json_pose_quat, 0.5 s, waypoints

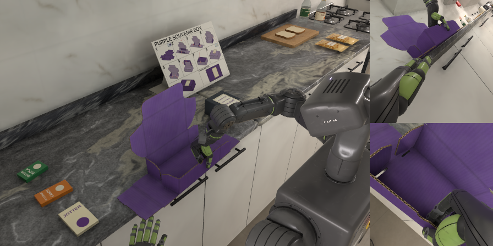R 462 -54 942, -26 -4 -96, 95 14 -26, 0, tips 15 35 123, 21 49 125, 5 49 125, -12 46 121, -28 49 110. L 396 267 820, 39 -51 -77, -45 62 -64, 29, tips 55 -104 74, 27 -143 97, 4 -153 102, -18 -145 98, -39 -123 85. Base. Camera -127 659 1759, 57 -59 -57, -72 -70 0
{"right": {"position": [0.462, -0.054, 0.942], "rotation": [0.087, -0.648, -0.750, 0.101], "gripper": 0.000, "thumb": [0.015, 0.035, 0.123], "index": [0.021, 0.049, 0.125], "middle": [0.005, 0.049, 0.125], "ring": [-0.012, 0.046, 0.121], "little": [-0.028, 0.049, 0.110]}, "left": {"position": [0.396, 0.267, 0.820], "rotation": [0.111, -0.291, 0.893, -0.324], "gripper": 0.029, "thumb": [0.055, -0.104, 0.074], "index": [0.027, -0.143, 0.097], "middle": [0.004, -0.153, 0.102], "ring": [-0.018, -0.145, 0.098], "little": [-0.039, -0.123, 0.085]}, "base": [0.000, 0.000, 0.000]}

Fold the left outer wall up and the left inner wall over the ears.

{"right": {"position": [0.463, -0.054, 0.941], "rotation": [0.088, -0.648, -0.750, 0.102], "thumb": [0.017, 0.059, 0.113], "index": [0.019, 0.030, 0.115], "middle": [0.005, 0.047, 0.124], "ring": [-0.012, 0.045, 0.119], "little": [-0.028, 0.050, 0.109]}, "left": {"position": [0.410, 0.267, 0.870], "rotation": [0.112, -0.292, 0.894, -0.321], "gripper": 0.030, "thumb": [0.056, -0.104, 0.074], "middle": [0.005, -0.154, 0.101]}}
